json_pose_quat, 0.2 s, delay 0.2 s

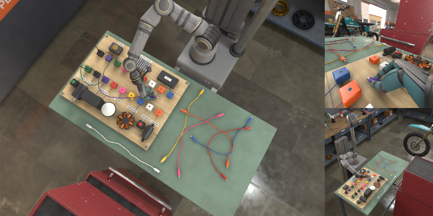R 417 -98 11, -25 57 -78, 91 41 0, 0, tips 14 30 104, 14 49 106, 6 36 56. Base. Camera 685 124 1159, -20 -12 -97, -53 85 0
{"arm": {"position": [0.417, -0.098, 0.011], "rotation": [0.279, -0.514, -0.791, -0.183], "gripper": 0.000, "thumb": [0.014, 0.030, 0.104], "index": [0.014, 0.049, 0.106], "middle": [0.006, 0.036, 0.056]}, "base": [0.000, 0.000, 0.000]}

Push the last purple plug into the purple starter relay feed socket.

{"arm": {"position": [0.416, -0.100, 0.042], "rotation": [0.270, -0.514, -0.795, -0.175], "thumb": [0.014, 0.044, 0.099], "index": [0.016, 0.033, 0.100], "middle": [0.006, 0.038, 0.053]}}
